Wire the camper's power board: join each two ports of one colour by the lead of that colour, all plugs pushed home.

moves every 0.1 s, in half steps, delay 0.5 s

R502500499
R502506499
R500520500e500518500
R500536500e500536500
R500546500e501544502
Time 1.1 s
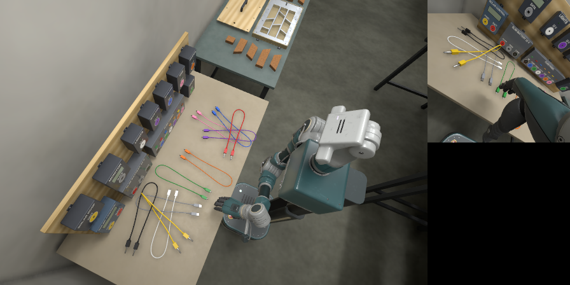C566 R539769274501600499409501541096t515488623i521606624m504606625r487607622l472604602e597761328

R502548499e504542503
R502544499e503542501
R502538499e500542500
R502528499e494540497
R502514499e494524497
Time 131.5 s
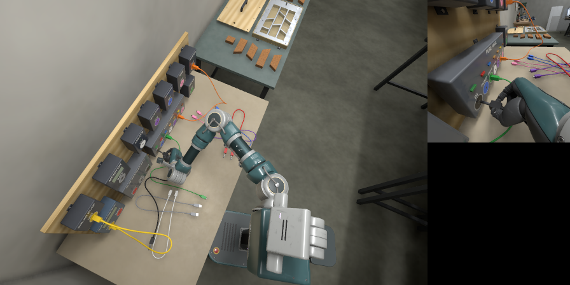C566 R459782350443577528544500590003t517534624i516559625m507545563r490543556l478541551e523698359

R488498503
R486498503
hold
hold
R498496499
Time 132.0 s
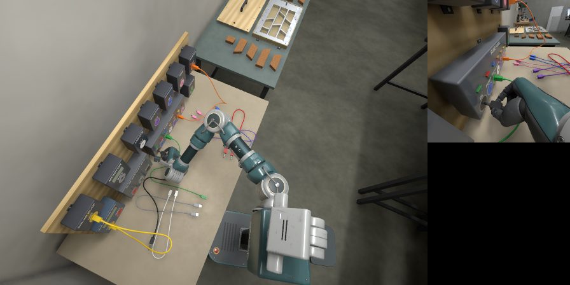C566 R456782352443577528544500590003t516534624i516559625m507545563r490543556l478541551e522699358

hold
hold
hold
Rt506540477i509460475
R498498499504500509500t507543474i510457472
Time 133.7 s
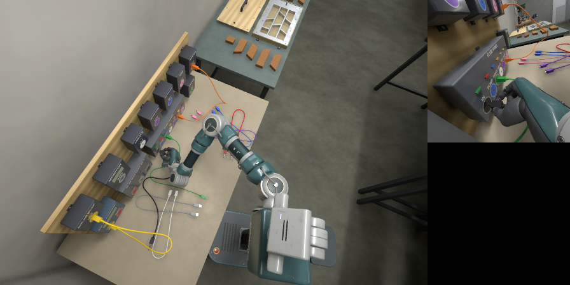C566 R454782352426557536543500590001t514538623i515562625m507545563r490543556l478541551e520704356

R473496508
R469496509
R465496510
R463496509500500502500
R464496506
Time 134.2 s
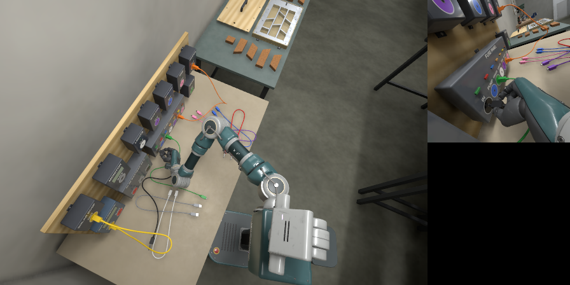C566 R454782353422551537543500590001t512538622i515563625m507545563r490543556l478541551e519706355

R476496502
hold
hold
R480496503t512538478i511453472
R493496497t511533482i509456476m500500501r500500501l500500501
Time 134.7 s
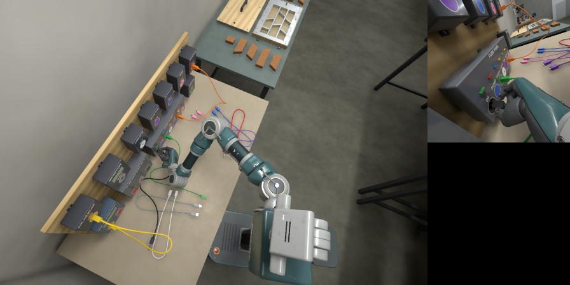C566 R450782354423551538544500590000t509539622i515563625m507545563r490543556l478541551e518706354

R504496491t508514494i504474490m500501504r500499502
R506496488t506492502i501497499m500499508r500499505l501498505
R504494489t505486502i500504500m500499509r500498508l501498507
R507482486t505485502i500505500r500498508l501498507
R514470482t502490501m500499503r500499507l500499505
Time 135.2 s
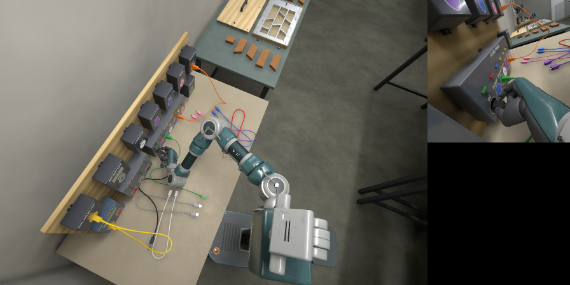C566 R450782353423552538545500589000t509540622i515564625m507545563r490543556l478541551e518706354

R522456462498494498500t500497501m500500502r500500503l500500504
R529448438497488495500l500500501
R524456408496480491500i500499500r500500499l500500499
R517470385495474487500t500501500
R507474377496468484500e463478472
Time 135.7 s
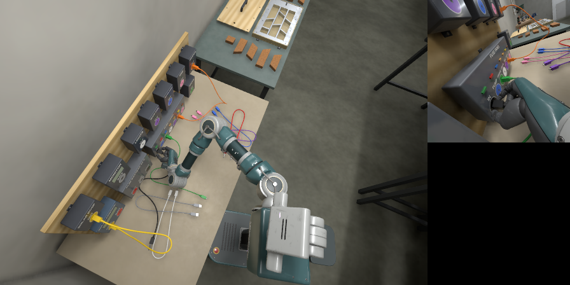C566 R451780352423551538544500590014t515528624i515570626m507544572r490540564l479539558e518705355

R501474381498460484500
R495468390499452486500
R492462401499446486500
R486458411501442487500
R482454414504438489500
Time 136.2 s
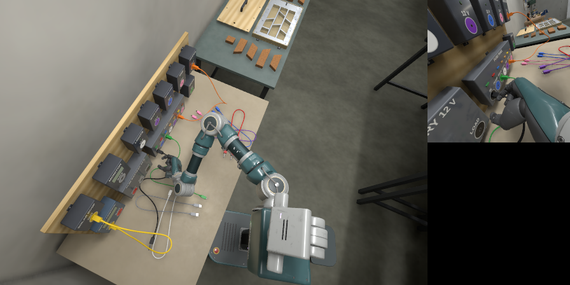C566 R457770332422557524531501595017t515525625i515569625m507544574r490540566l478539560e518700355

R481454416504438489500
R479456417506438488500e513448503
R479466417506436490500e510450500
R481480416506434490500e512478506
R484510422506436492500e507518511
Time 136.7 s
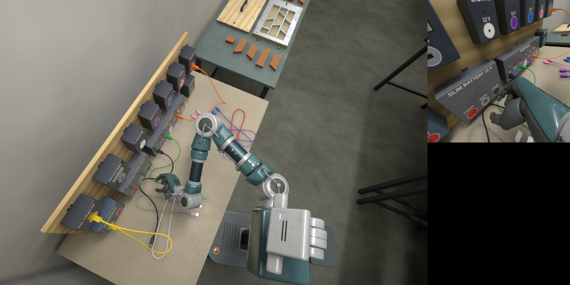C566 R455761303428568489486501599016t515525625i515569625m507544574r490540566l478539560e512690350

R487542427505438497500e498558509
R491574436504442499500e499594513
R495598444502446500500
R497606451500452500500e505614503
R498600455500456500500e512622499
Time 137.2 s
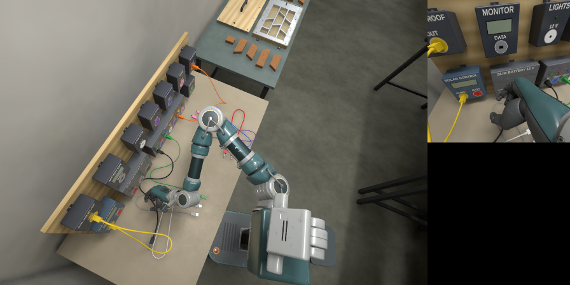C566 R450752279453576456432501574016t515525625i515569625m507544574r490540566l478539560e514679350

R501586467500466500500e508592492
R502568473500474500500e501562485
R502548481500482500500e502542489
R501528487500490500500e500524492
R501512494500496500500e501514496
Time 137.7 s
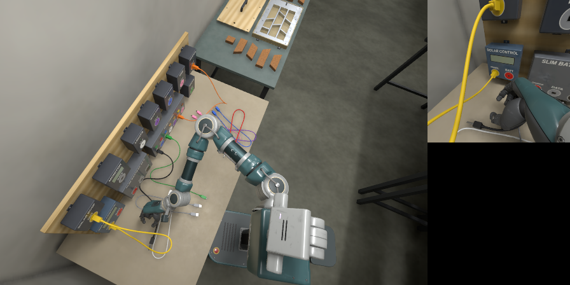C566 R448772261483579441404500529016t515525625i515569625m507544574r490540566l478539560e513700350

Re502506500
hold
hold
hold
hold
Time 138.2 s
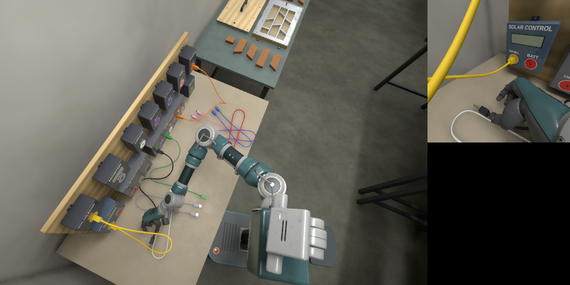C566 R449788254497579439400501506016t515525625i515569625m507544574r490540566l478539560e513716348

R504504489
R503512477e500526490
R504524464e502550481
R505532460498500500500e507562476
R504534466e507556476
R501534477e510548479
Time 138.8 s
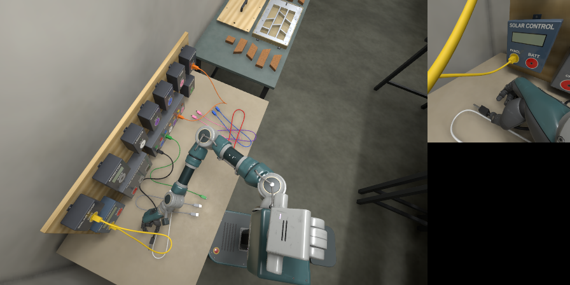C566 R449788254497579438400501506016t515525625i515569625m507544574r490540566l478539560e514717348

R501526485e511540485
R502514491e508526492
R503506495
hold
hold
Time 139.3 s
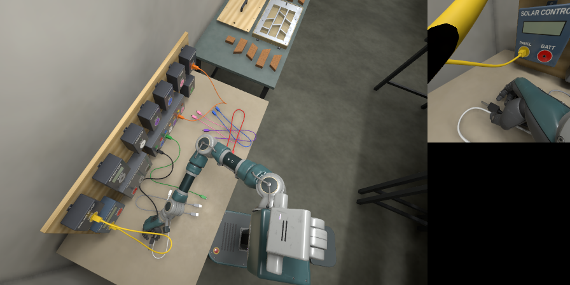C566 R449796246497578438400501505016t515525625i515569625m507544574r490540566l478539560e514729343

Rt500504500i500497500
R501498498t500506500i500495500
Rt500506500i500495500e504506499
Rt500505500i500495500
Rt500505500i501495500
Rt500505500i501495500
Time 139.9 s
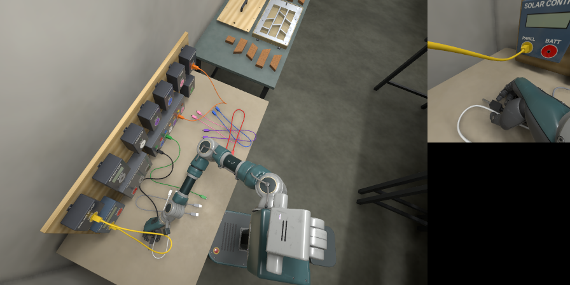C566 R449799244497578438400501506016t515525625i515569625m507544574r490540566l478539560e516735341

Rt500507498i501493498
Rt502523491i504478491m500500498r500500498l501501498
Rt505536481i507465481m500500497r500500497
Rt506540478i508462477m500500497r500500497l501500497
Ri507460476m500500497r500500497l501500497
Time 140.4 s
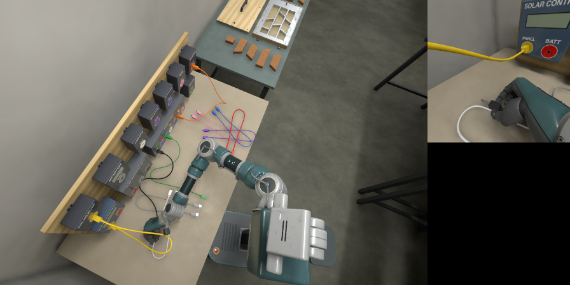C566 R449799244497578438400501506006t515532625i515562626m507544574r490540566l478539560e517736341

Rm500500497r500500497
Rm500500497r500500497l500500498
Rm500500497r500500497l500500498
hold
Rm500500497r500501497l500501498
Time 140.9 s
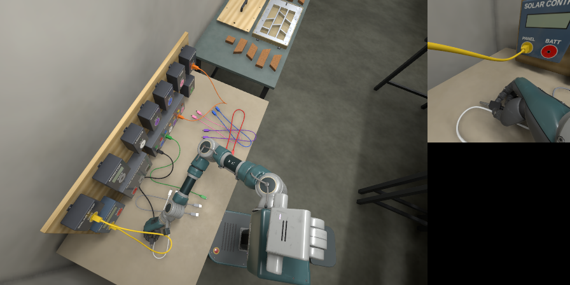C566 R449799244497578438400501506001t514536624i516561625m507544571r490540564l479539557e517736341

hold
Rt508538479m500500497l500501498
hold
Rm500501498r500501499l500501499
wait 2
R501496498r499501499
R501486498e505500503
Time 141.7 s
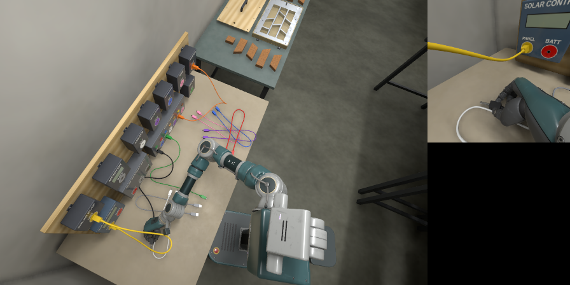C566 R449799244497578438400501506001t514536624i515561625m507544565r490541558l479540552e517736341

R504470501502502501500
R518448508504510501500
R533428519508518500500
R552420531512528497500
R565420540516536496500
R572426547517542494500e505472521
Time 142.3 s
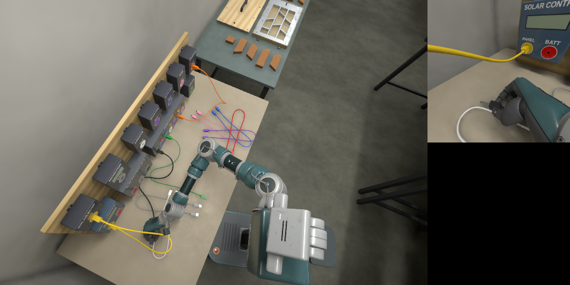C566 R449798244497578438400501506002t514536624i515561625m507545563r490542556l478541551e517736341

R573432549517546494500e493472512
R569440552515550492500e492486502
R564448555509556494500e490494494
R557462559503560497500e482484492
R545474559500562500500e473470492
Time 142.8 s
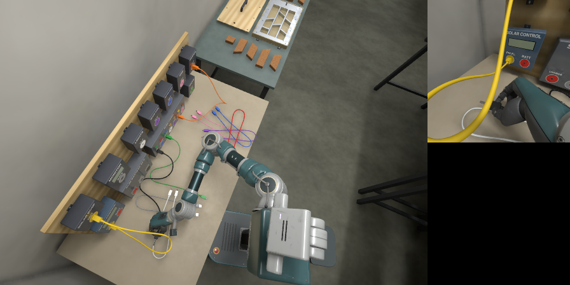C566 R459779252486583447403500526002t514536624i515561625m507545563r490542556l478541551e522732348

R533488552499558502500e475474491
R522496542497552505500e471462490
R519500537496548507500e449412483
R518500543496554509500e432368471
R515502554498562509500e442378464
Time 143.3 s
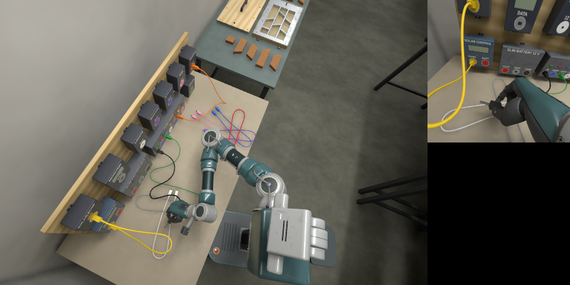C566 R476764268469589466427500568002t514536624i516561625m507545563r490542556l478541551e519727349

R505508567498566511500t509538479r500501500e470418476
R494520573500564510500e490456492
R474536576502556508500e498468499
R454548578501548506500e502478501
R439554576501538506500
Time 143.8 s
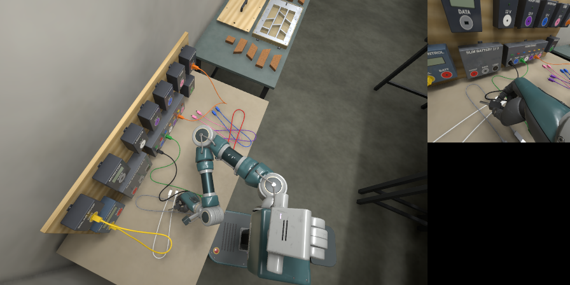C566 R481762280452586480463501593002t514536624i516561625m507545563r490542556l478541551e508708344

R432556571501528504500
R431554565500520502500t502538479
R433548559502516501500
R441536545502510501500e502524501
R450526530500506500500e502520501
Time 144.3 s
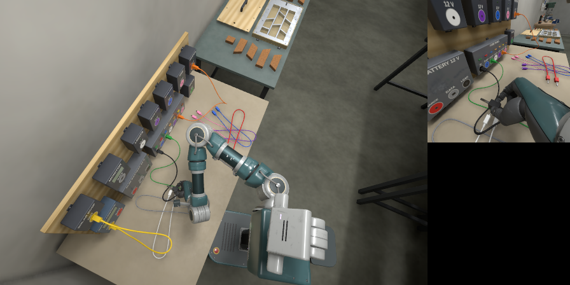C566 R478768301441580510518500598002t519536624i515561625m507545563r490543556l478541551e504695341

R465514518
R479506509t500538479
R492502502
R498500499
hold
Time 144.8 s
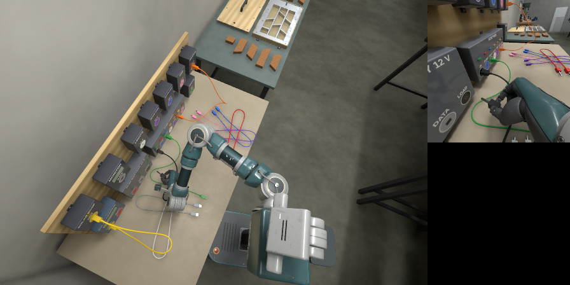C566 R460783320443578525540500592002t520536624i515561625m507545563r490543556l478541551e505701343

hold
R503496497500488502500
R504494499503478505500
R502494501503474505500
R502496501503476505500t501537480i509459475
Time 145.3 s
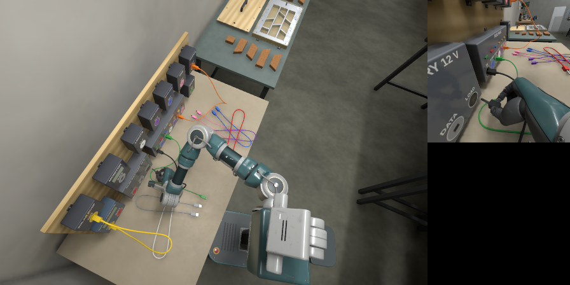C566 R452786324444579526542500591002t519536624i515561625m507545563r490543556l478541551e505702342

R502498500501484504500
R501498498
hold
hold
hold
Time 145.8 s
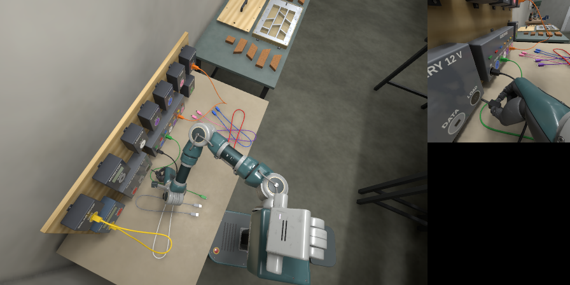C566 R452785324440577520532500595002t519536624i515561625m507545563r490543556l478541551e507701345

hold
R502498500t501537480
hold
hold
hold
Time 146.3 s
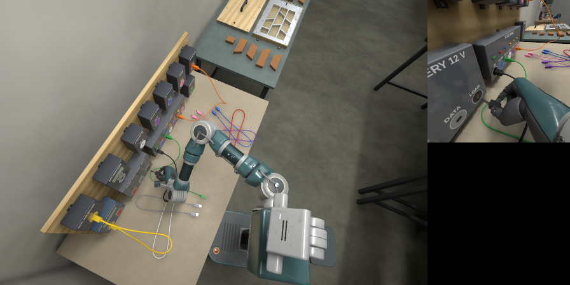C566 R452785324436576514522500597002t518536624i515561625m507545563r490543556l478541551e509700346

hold
hold
hold
hold
hold
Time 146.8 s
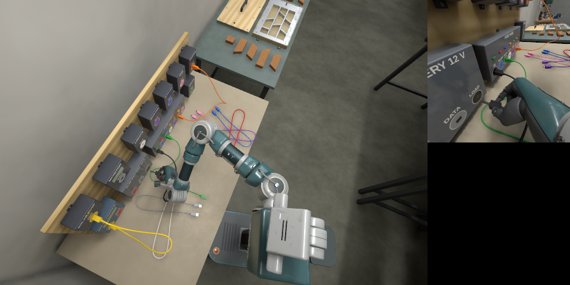C566 R452785324436576514522500597002t515536624i515561625m507545563r490543556l478541551e509700347

Rt510535481
hold
Rt513535481
R498498500502504500500
R492498502500510500500
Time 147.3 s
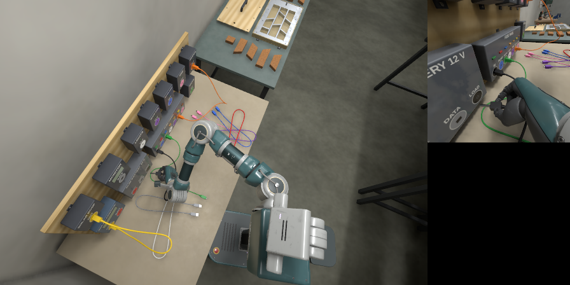C566 R452785324436576515522500597001t510537623i516561625m507545563r490543556l478541551e509700347

R490498500500512500500
R491498498500510500500t513536481
R494498499
R494498501
R493498504
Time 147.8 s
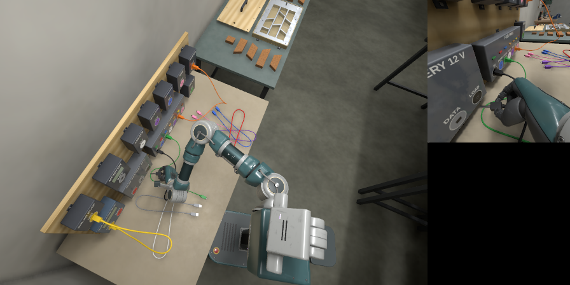C566 R452785325437576516524500597001t509537623i516561625m507545563r490543556l478541551e508700346

R491498504
R488498503
R488498503
R484498504t511536480i509459475
R481500506
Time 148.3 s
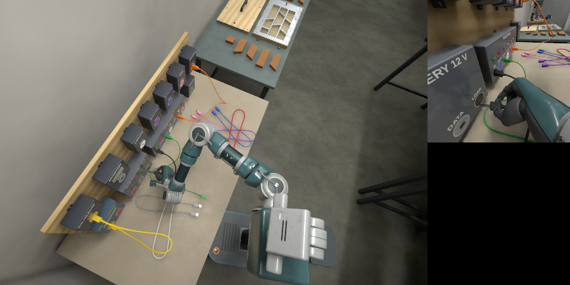C566 R450785325438576520530500595001t511537623i516561625m507545563r490543556l478541551e507701345

R477500505
R477500505t510537479i509460476
R476500503500500502500
hold
hold
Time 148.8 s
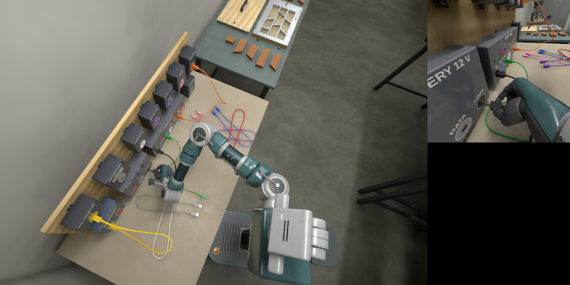C566 R448785327438576520530500595001t512537623i515561625m507545563r490543556l478541551e507700344

Rt520533483
hold
R501498498t522533482i507461477
hold
Rt523534481
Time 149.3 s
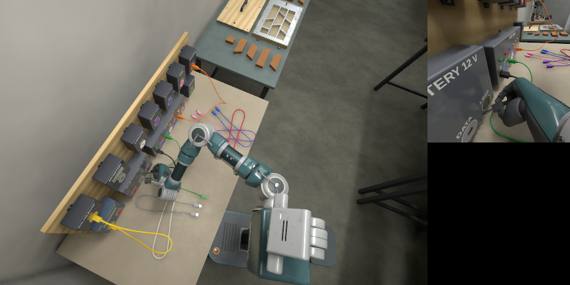C566 R444785328438576520530500595000t502541620i517561625m507545563r490543556l478541551e506701344

hold
hold
Rt524535481i507462478
R501498498
R513498493
